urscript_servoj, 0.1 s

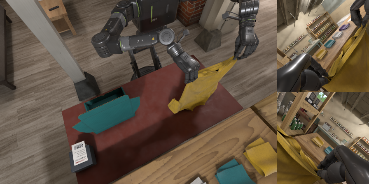R joints 97 45 -81 103 53 -61 53, 586 -136 374, 36 9 -93, 90 23 37, 0, tips 15 38 125, 21 50 125, 4 48 126, -13 47 122, -27 49 109. L joints 98 48 -82 97 75 -46 24, 587 138 376, 31 -20 -93, -79 49 -37, 0, tips 14 -39 125, 21 -51 126, 2 -49 125, -13 -47 121, -28 -49 109. Torso joints 342. Base. Camera 822 -502 932, -45 18 -88, 44 89 -5
servoj([1.6946, 0.7769, -1.4182, 1.8039, 0.9331, -1.0676, 0.9203]) # right
rq_move(255) # right
set_thumb([0.015, 0.038, 0.125]) # right
set_index([0.021, 0.050, 0.125]) # right
set_middle([0.004, 0.048, 0.126]) # right
set_ring([-0.013, 0.047, 0.122]) # right
set_little([-0.027, 0.049, 0.109]) # right
servoj([1.7041, 0.8409, -1.4385, 1.6963, 1.3119, -0.8091, 0.4257]) # left
rq_move(255) # left
set_thumb([0.014, -0.039, 0.125]) # left
set_index([0.021, -0.051, 0.126]) # left
set_middle([0.002, -0.049, 0.125]) # left
set_ring([-0.013, -0.047, 0.121]) # left
set_little([-0.028, -0.049, 0.109]) # left
set_torso([0.342])
set_base([0.000, 0.000, 0.0000])

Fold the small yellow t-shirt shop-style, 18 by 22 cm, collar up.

servoj([1.7351, 0.7239, -1.3909, 1.6729, 0.9792, -1.0403, 0.8360]) # right
set_thumb([0.020, 0.075, 0.106]) # right
set_index([0.019, 0.028, 0.115]) # right
set_middle([0.005, 0.037, 0.119]) # right
set_little([-0.028, 0.050, 0.109]) # right
servoj([1.7582, 0.7739, -1.4310, 1.5633, 1.3670, -0.8123, 0.3616]) # left
set_thumb([0.020, -0.077, 0.105]) # left
set_index([0.019, -0.028, 0.115]) # left
set_middle([0.004, -0.040, 0.120]) # left
set_torso([0.338])
set_base([0.000, 0.000, 0.0001])
